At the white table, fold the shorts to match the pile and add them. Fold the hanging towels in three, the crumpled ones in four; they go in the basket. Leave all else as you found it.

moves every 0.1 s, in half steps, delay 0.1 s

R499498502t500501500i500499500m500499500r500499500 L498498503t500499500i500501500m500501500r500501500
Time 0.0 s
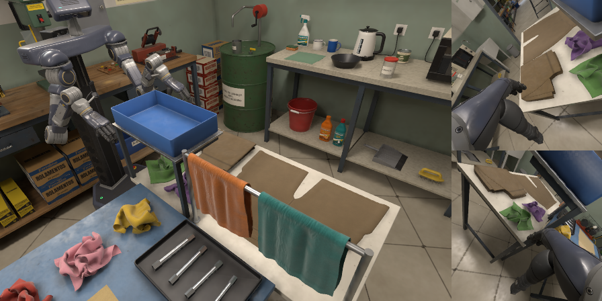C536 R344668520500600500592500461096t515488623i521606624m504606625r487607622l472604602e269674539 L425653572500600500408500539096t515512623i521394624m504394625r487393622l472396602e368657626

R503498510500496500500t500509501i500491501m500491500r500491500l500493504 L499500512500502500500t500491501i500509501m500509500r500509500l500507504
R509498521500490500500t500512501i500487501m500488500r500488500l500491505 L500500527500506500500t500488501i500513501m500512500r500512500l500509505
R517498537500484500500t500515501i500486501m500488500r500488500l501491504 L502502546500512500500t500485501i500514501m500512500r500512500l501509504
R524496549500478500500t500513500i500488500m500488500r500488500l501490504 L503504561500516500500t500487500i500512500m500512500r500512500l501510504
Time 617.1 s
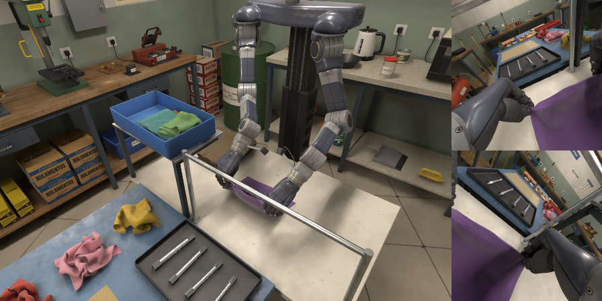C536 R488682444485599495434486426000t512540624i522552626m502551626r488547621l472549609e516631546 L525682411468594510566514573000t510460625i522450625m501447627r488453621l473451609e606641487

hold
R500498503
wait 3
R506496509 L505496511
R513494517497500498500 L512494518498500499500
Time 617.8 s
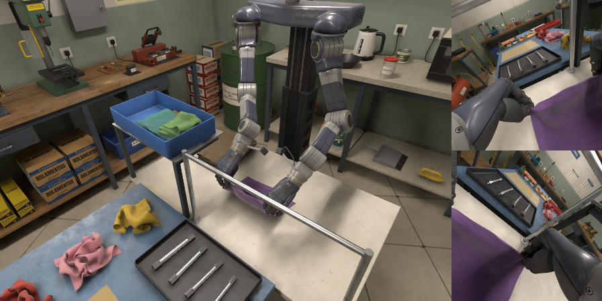C536 R488682444485599495434486427000t512540624i522552626m502551626r488547621l472549609e516630546 L525682411468594510566514574000t510460625i522450625m501447627r488453621l473451609e606641487

R518492526496498495500 L518492526496500495500
R522492531495498496500 L523492529494498495500e512512531
R524496535491498499500 L525496533490498497500
R527502537486500502500 L529502538486500499500
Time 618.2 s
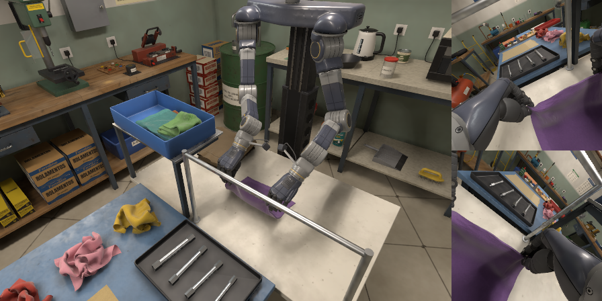C536 R492681448487599493434486426000t512540624i522552626m502551626r488547621l472549609e517635551 L528681416470595508566515574000t510460625i522450625m501447627r488453621l473451609e608643493

R530506537481500509500 L529506541481500506500
R530508537478498514500 L529508538478500514500
R530512537478498516500 L527512534477500518500
R529518536479500519500 L527518532477500518500
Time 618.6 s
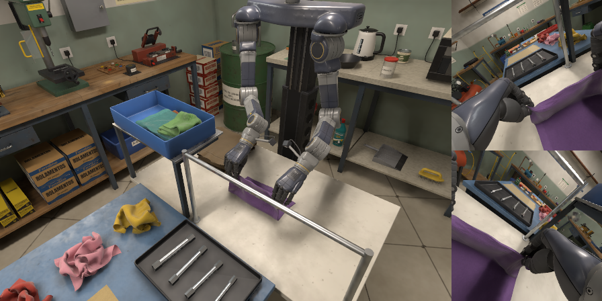C536 R498682455481596480436472429000t512540624i522552626m502551626r488547621l472549609e519643564 L535682423466594494564528571000t510460625i522450626m501447627r488453621l473451609e604649512

R527524532479500519500 L525524530478500516500
R527528532480500518500 L525528530480500518500
R528530530482500514500 L525528530481502516500e454494543
R528528530483500513500 L526528529483502513500e471494530
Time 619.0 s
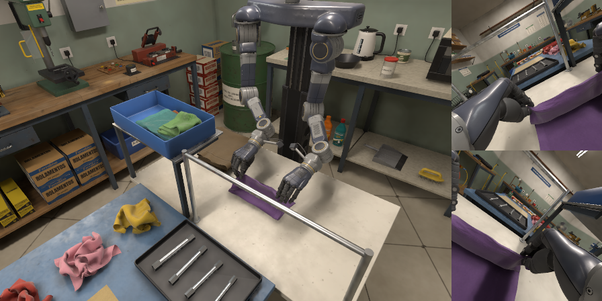C536 R504687462468588465441453434000t512541624i522552626m502551626r488547621l472549609e520647575 L540687429453586480558548566000t510460625i522450626m501447627r488453621l473451609e590650530

R525526530486500512500 L524528528486502509500e478496521
R523526529487500511500 L524528528489500509500e483496517
R523528529489500509500 L523528529489500509500e491496513
R523528529490500507500 L522526528490500507500
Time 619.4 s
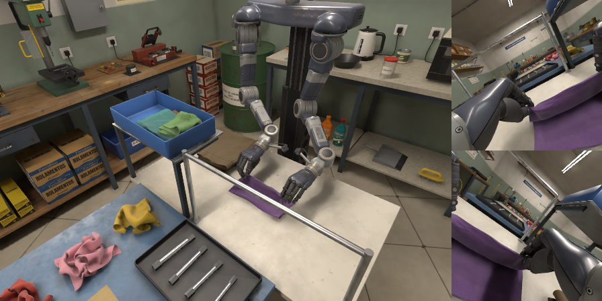C536 R509693467461581456446441440000t512541624i522552626m502551626r488547621l472549609e520649579 L545693434445579471553559560000t510460625i522450626m501447627r488453621l473451609e584649536

R523526526493500507500 L521524525491500506500
R520524524494500505500 L518524523494500505500
R516518519496500505500 L514520518
R511514515498500503500 L511514513499502502500
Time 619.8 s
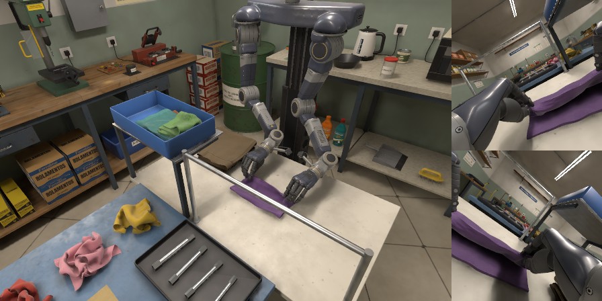C536 R514699473457575451449434444000t512541624i522552626m502551626r488547621l472549609e520649580 L549698439441573465550566556000t510459625i522450626m501447627r488453621l473451609e582648537

L506506509
R502502504
hold
hold
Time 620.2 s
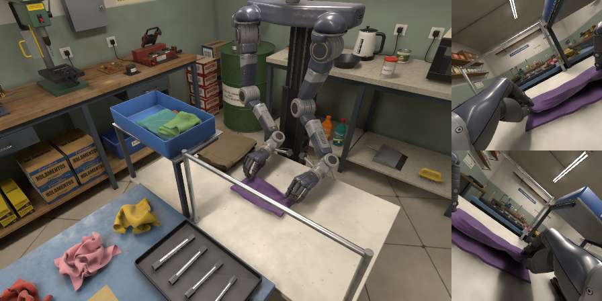C536 R515701474456574450450433445000t512541624i522552626m502551626r488547621l472549609e521649580 L551700441441573466550567555000t510459625i522450626m501447627r488453621l473451609e582648537

hold
Rt508540478l500501500 Lt510459477i496524488
Rt506529485i498483492m502493495r499505501l499505501 Lt508470485i497515492m504509494r499495501l499495501
Rt504506496i499502499m501506498r499514501l499512501 Lt506494496i499498498m503496498r499486501l498488501
Rt504488500i501507498m501512500r500517500l500516500 Lt505511500i499486500m502488499r500483500l499483500
Rt505485501i503513499m501513499r501511500 Lt506515501i499483501m502489499r501489499l501486499
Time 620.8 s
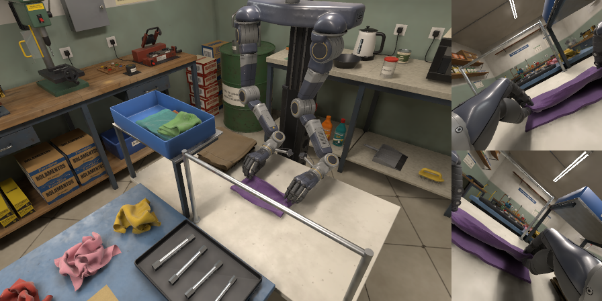C536 R515701474456574450450433445000t511541623i519555626m503556625r487556622l471557610e521649580 L551700441441573466550567555000t510459623i522446625m503442626r487444622l471443610e582648537

Rt504484501i502514499m502510500r501508500 Lt505516501i499486499m501491499r501492499
Rt501493501i501508501m501505500r500504500l501505500 Lt501507500i500495499m501497499l501496500
Rt500499500i500501500m500501500 Lt500501500i500500499
Lm500501500l500499500
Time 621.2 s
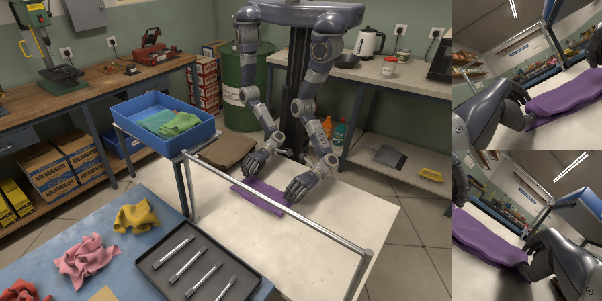C536 R515701474456574450450433445027t516525624i522568625m504567625r488566622l472568609e521649580 L551700441441573466550567555027t516474624i521432625m504433625r488434621l473432609e582648537

Lt500493499i500499500m499500500r500502500l500503500
Ri500499500 Lt500487497i500503500m500501500
Lt501482495i500506499m500503499
Lt501487496r500501500
Lt500496499m500502500r500502500l500501500
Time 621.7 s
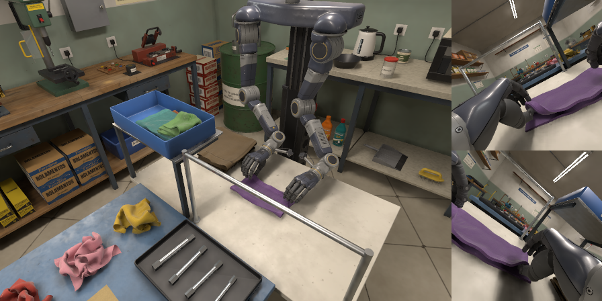C536 R515701474456574450450433445025t516527624i521566625m504567625r487567622l473569610e521649580 L551700441441573466550567555012t516462622i521435625m504434624r488435621l473434609e582648537

L502500501t499503501i500499500r500503500l500502500
R503500507 L506500505t499505503
R504502515 L513502509t499506503i500498501l500502500
R508504523 L519502511t500505502
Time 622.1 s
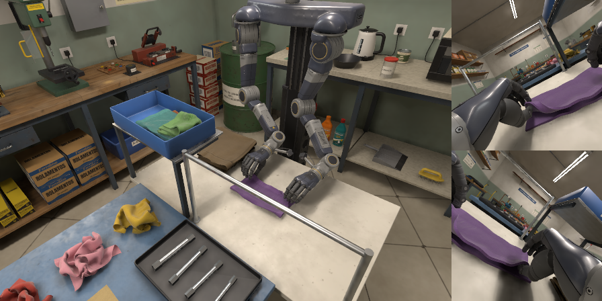C536 R515701475456574450450433445025t516527624i521566625m504567625r487567622l473569610e521649580 L551701441441573466550567555009t516460622i521436624m504436624r488438621l473436609e582648537

R509502529 L525502513m500500501r500502500l500502500
R507498532 L529498514
R504496535501502498500 L532496511t500508501i500499501m500497501r500494500l500494500e503500502
R504492535 L533492509501500498500i500499500
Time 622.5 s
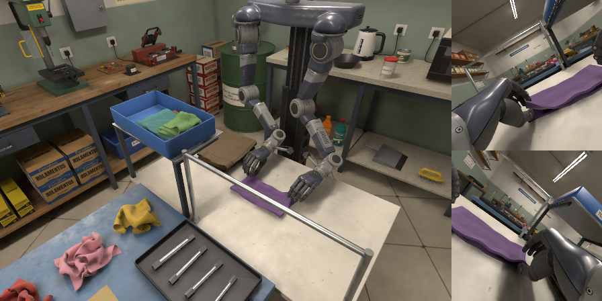C536 R517701480456574450450433445025t516527624i521566625m504567625r487567622l473569610e520650585 L556701443441573466550567555014t515465624i521435625m504436625r488440621l472438609e581648537

R503488534501500498500 L533488506502500497500i500499500m500498500
R501486533504500498500 L531484505502500497500
R498484530505500496500 L528482506502500497500
R497480528504500495500 L526480504505500496500
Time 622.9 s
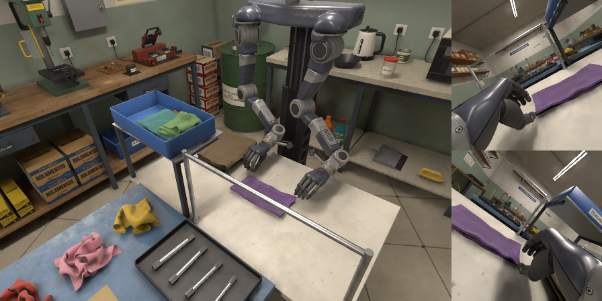C536 R518699487456576452449435444025t516527624i521566625m504567625r487567622l473569610e519651593 L563699445442574466551565556023t515472625i521434625m504434625r488433621l472431609e581648537

R500478524504500495500 L524478505506500495500
R499476522505500496500 L524476505505500494500
R499474522506500495500 L521474505505498494500
R499472522507500493500 L519470504506498492500
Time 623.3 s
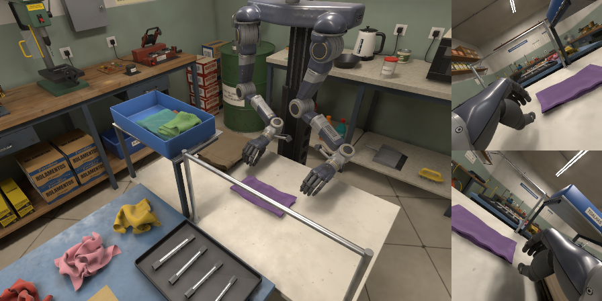C536 R517695492459579455447439441025t516527624i521566625m504567625r487567622l473569610e517651600 L569695445445578469553561559024t515472625i521434625m504434625r488433621l472431609e580648538

R499468519507500493500 L518468503506498492500
R497468515507500493500 L515468503507500493500
R496470512507500493500 L512470504509500491500
R499474509506500495500 L509474501506498492500
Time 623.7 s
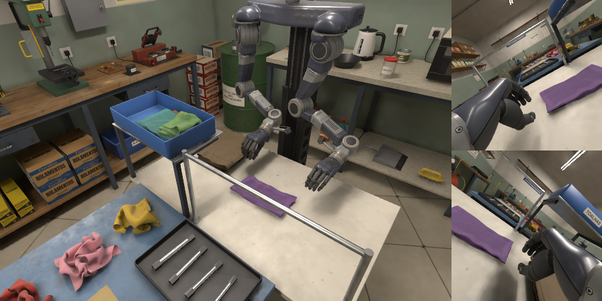C536 R517688496464584459444446438025t516527624i521566625m504567625r487567622l473569610e517650605 L573688446450582473556555562024t515472625i521434625m504434625r488433621l472431609e580648539

R500480507505500496500 L506480502504498495500
R499488504 L504488501
hold
R500500503500500500500
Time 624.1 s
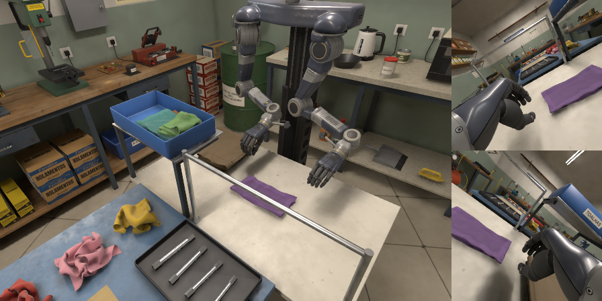C536 R517684498467587463442450436025t516527624i521566625m504567625r487567622l473569610e517650606 L575684446454585475557550565024t515472625i521434625m504434625r488433621l472431609e579648539

R502500501
Rt499495500i500506500m500505500r500505500l500505500
R501498496503496500500t499487500i500514500m500513500r500514500l500513500
R503496490505490496500t500484500i500517500m500516500r500513500l500514500
R503494482506482495500t500488500r500512500
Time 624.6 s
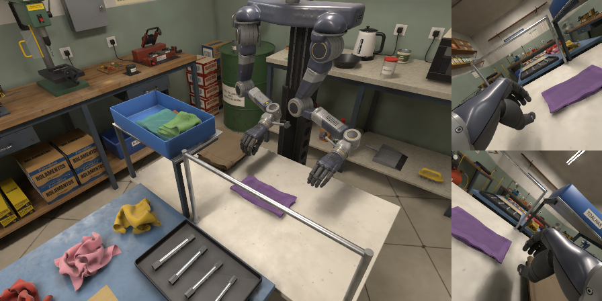C536 R517684497467587463443451434036t515521624i521572625m504573625r487573622l472575610e517650606 L575684446454585475557550565024t515472625i521434625m504434625r488433621l472431609e579648539

R504492478509478494500l500506499
R505492476509476494500
R506492472509474494500
R506494472512472494500l500501500
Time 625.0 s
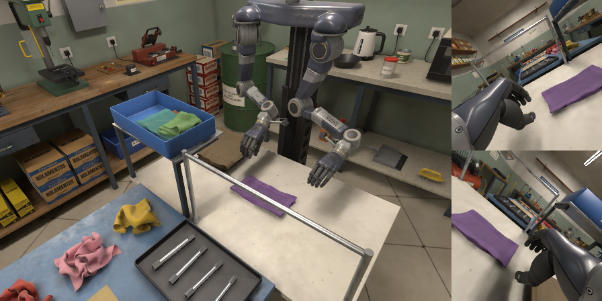C536 R518683492477591465452458423059t515510624i521584625m504584625r487584622l472586609e518650606 L575684446454585475557550565024t515472625i521434625m504434625r488433621l472431609e579648539

R506492472512472494500
R506494472511472495500
R504496474510472497500
R504496474510472497500
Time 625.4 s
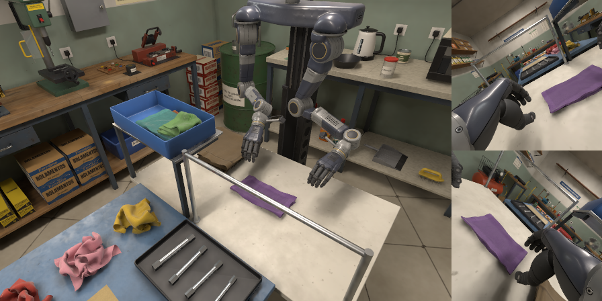C536 R520682486488594469467467411060t515509624i521584625m504584625r487585622l472587609e519651602 L575684446454585475557550565024t515472625i521434625m504434625r488433621l472431609e579648539

R506496472510472497500
R507498473510472497500
R506498475508472499500
R508498476507472500500
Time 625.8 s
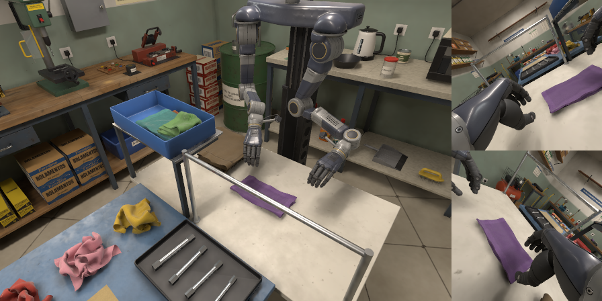C536 R521682479496597475486474404060t515509624i521584625m504584625r487585622l472587609e519651595 L575684446454585475557550565024t515472625i521434625m504434625r488433621l472431609e579648539

R508498476507472500500
R506500475507472500500
R506500475507472500500
R506500475507472500500e497490453
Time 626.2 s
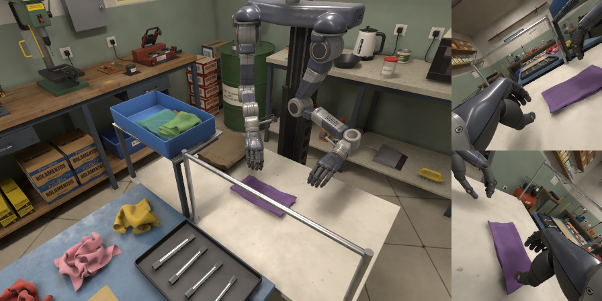C536 R522682473501598480507480402060t515509624i521584625m504584625r487585622l472587609e517650586 L575684446454585475557550565024t515472625i521434625m504434625r488433621l472431609e579648539

R507502473506472502500
R509504474506472502500
R505504476506472502500
R506506477506472502500
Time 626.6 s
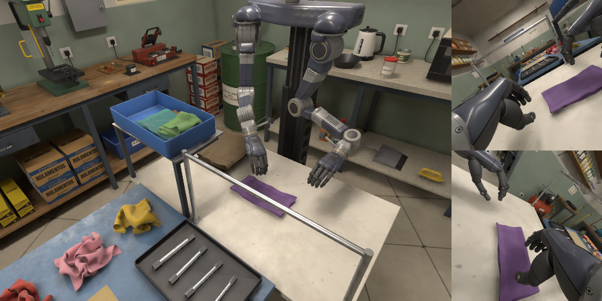C536 R524683467504599486528486405060t515509624i521584625m504584625r487585622l472587609e516647575 L575684446454585475557550565024t515472625i521434625m504434625r488433621l472431609e579647539

R506508475505472504500
R508508476505470504500
R506508477505470504500
R506510477505472504500
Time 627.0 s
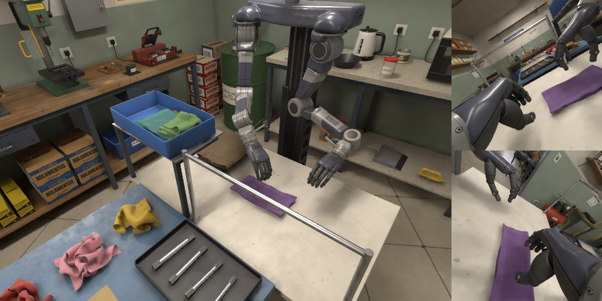C536 R525685462505600492548491413060t515509624i521584625m504584625r487585622l472587609e513643564 L575684446454585475557550565024t515472625i521434625m504434625r488433621l472431609e579647539

R506512477505472504500
R505510479505474504500
R506508482505476504500
R505508486503480502500
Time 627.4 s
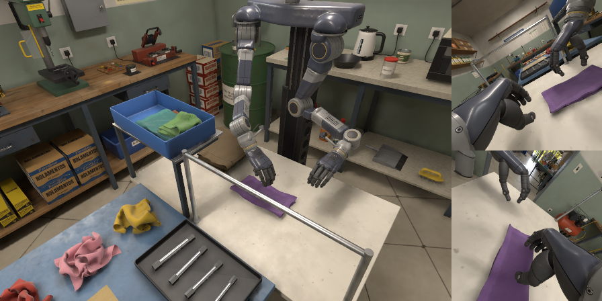C536 R526687457503600497566495425060t515509624i521584625m504584625r487585622l472587609e510635552 L575684446454585475557550565024t515472625i521434625m504434625r488433621l472431609e579647539

R504506491500486503500
R502502497499492502500
hold
R500498503500500500500
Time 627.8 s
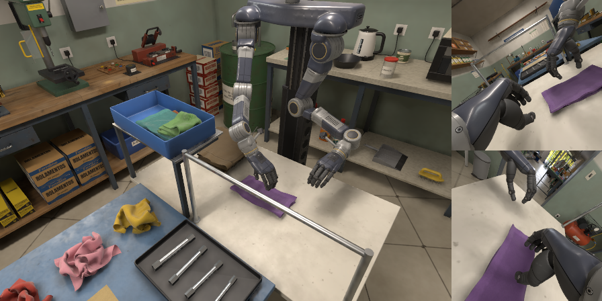C536 R527689454502600499574498433060t515509624i521584625m504584625r487585622l472587609e510630546 L575684446454585475557550565024t515472625i521434625m504434625r488433621l472431609e579647539

hold
hold
L500500503
R499508502e498510499 L500508503e498510499
R499524504e498526499 L500524503e498528499
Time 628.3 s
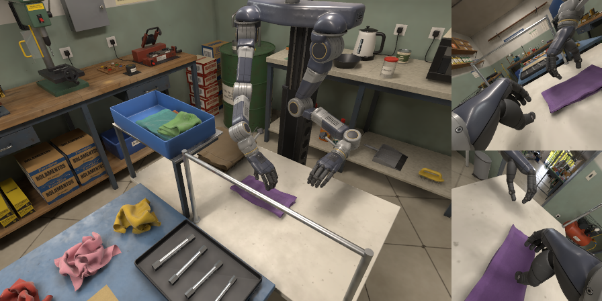C536 R527689454502600499574498433060t515509624i521584625m504584625r487585622l472587609e510630546 L575685446454585475557550564024t515472625i521434625m504434625r488433621l472431609e579647539

R499538504e501538498 L499538502e500538500
R499542502e501538498 L499542502e502540501
R500538500e500538497 L500538503e502540501
R500524503e498532499 L500526503e500534500
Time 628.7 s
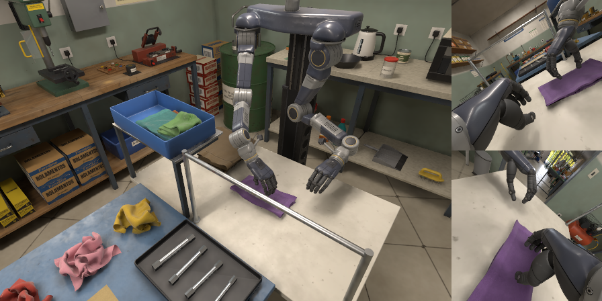C536 R527698454502600499574498433060t515509624i521584625m504584625r487585622l472587609e510637546 L575693446454585475557550565024t515472625i521434625m504434625r488433621l472431609e579655539

R500508503
hold
hold
hold
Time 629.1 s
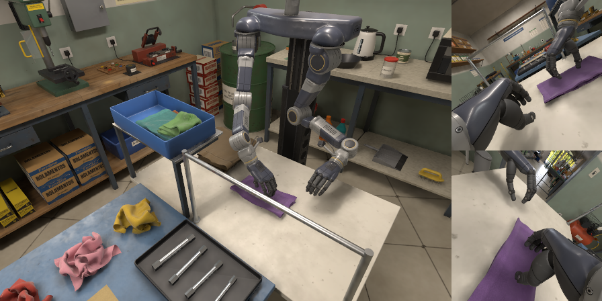C536 R527700454502600499574498433060t515509624i521584625m504584625r487585622l472587609e510641546 L575695446454585475557550565024t515472625i521434625m504434625r488433621l472431609e579659539

hold
R500502503
R500504503
R500508503
R502510501
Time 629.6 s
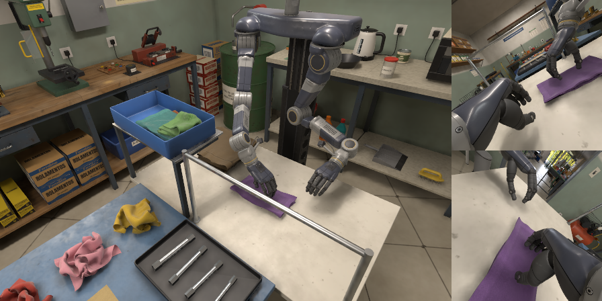C536 R527701454502600499574498433060t515509624i521584625m504584625r487585622l472587609e510641545 L575696446454585475557550565024t515472625i521434625m504434625r488433621l472431609e579659539

R503512502
R503512502
R502512501
R502510501
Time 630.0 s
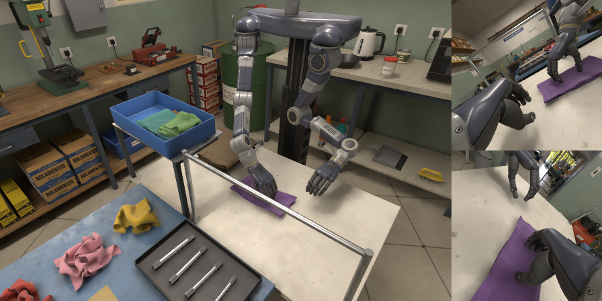C536 R528704454502600499574498433060t515509624i521584625m504584625r487585622l472587609e510640545 L575696446454585475557550565024t515472625i521434625m504434625r488433621l472431609e579659539

R502508501
R500506503
R500504503
R500504503m501501500
hold
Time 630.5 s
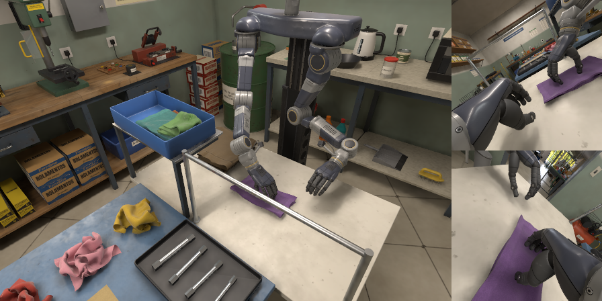C536 R528705453502600499574498433060t515509624i521584625m504584625r487585622l472587609e511639544 L575696446454585475557550564024t515472625i521434625m504434625r488433621l472431609e579659539

hold
R499504504t500506500i500494500m500496500r500495500l500494500
hold
Rm500495500r500495500l500495500
Rt500505500i500495500m500496500r500495500l500495500
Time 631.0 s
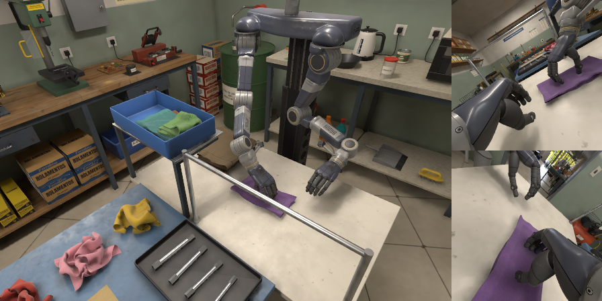C536 R528705453502600499574498433054t515511624i521580625m504581625r487580622l472581609e511639544 L575696446454585475557550565024t515472625i521434625m504434625r488433621l472431609e579659539

Rt500505500i500495500m500496500r500495500l500495500
Ri500495500m500496500r500494500l500495500
Rt501505500i500496500m500496500r500494500l500495500
Rt501505500i500496500m500496500r500494499l500495500
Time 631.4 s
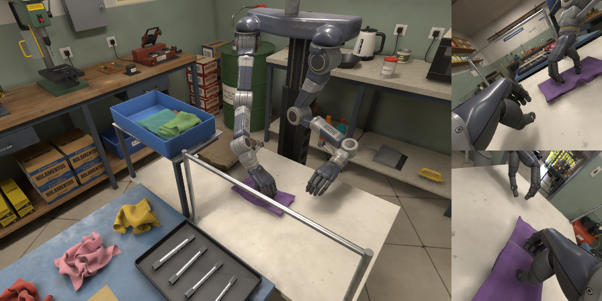C536 R528705453502600499574498433047t514514624i521575625m504576625r487574622l472575609e511639544 L575696446454585475557550565024t515472625i521434625m504434625r488433621l472431609e579659539

R499504504498500499500t501505500i500496500m500496500r500494500l500495500
Rt500505500i500496500m500496500r500494500l500495500
Rt500505500i500496500m500496500r500495500l500495500
Rt500505500i500496500m500496500r500494500l500495500
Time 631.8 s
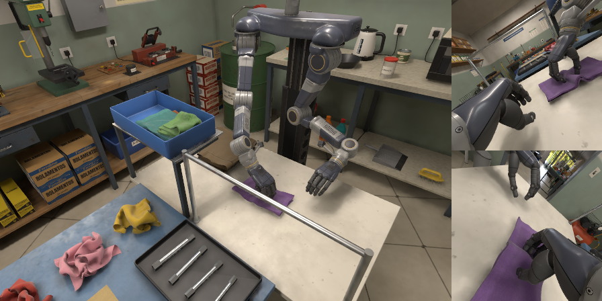C536 R528705453502600498574497433038t515518624i521571625m504571625r487566622l472569609e511640544 L575696446454585475557550565024t515472625i521434625m504434625r488433621l472431609e579659539

Rt500506500i500496500m500496500r500494500l501495500
R499506504500500497500t500506500i500496500m500496500r500495500l501495500
Rt500506500i500495500m500496501r500494500l500495500
R498506506498500499500t501506500i500495500m500496501r500494500l500495500
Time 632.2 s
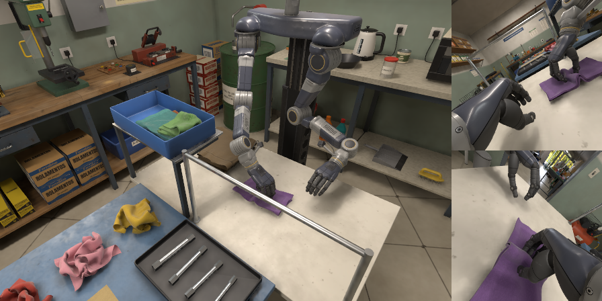C536 R528705453503600497574496433030t515522625i521566625m504567625r487559622l473562609e511640544 L575696446454585475557550565024t515472625i521434625m504434625r488433621l472431609e579659539

R498506506498500499500t500507500i500495500m500495500r500494500l500495500
Rt500507500i500495500m500494500r500494499l500495500
Rt500508500i500494500m500495500r500493499l500495500
Rt500504499i500494500m500495500r500494499l500495500
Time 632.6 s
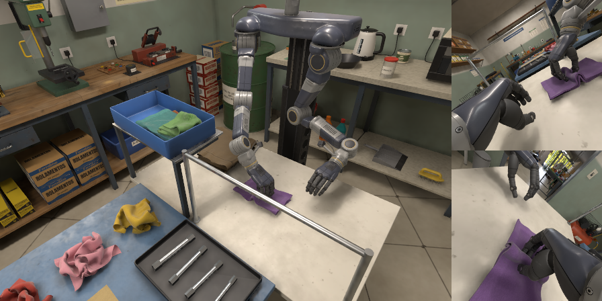C536 R528705453503600497574495433021t515525625i521561626m504561626r487553622l472556609e511640545 L575696446454585475557550565024t515472625i521434625m504434625r488433621l472431609e579659539

Rt500503499i500493500m500494500r501495500l500495500
Ri499492499m500494500l500495500
Ri499492499m500494499
Ri500492498m500494499
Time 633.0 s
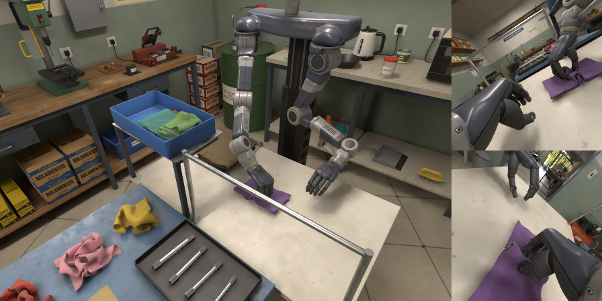C536 R528705453503600497574495433015t515525625i521555626m504555626r488548622l472550609e511640545 L575696446454585475557550565024t515472625i521434625m504434625r488433621l472431609e579659539

Ri500492498m500494499
Rm500494499
Rt500510499i499496499m500499499
Rt501518496i499493497m500497498
